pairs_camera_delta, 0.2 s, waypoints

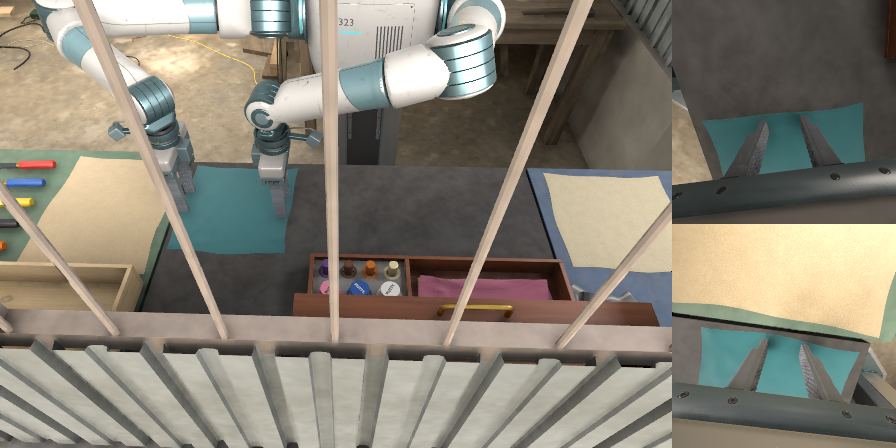R -339 -61 1045, 1 64 77, 4 -77 64, 49. L -120 -48 1033, 1 64 77, -3 77 -64, 50. Base. Camera 784, -1 -64 -77

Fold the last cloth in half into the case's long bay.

R: position x=+0 y=+1 z=+2 | L: position x=+0 y=+2 z=+2 | base forward=+0 left=+0 turn_left=+0.0
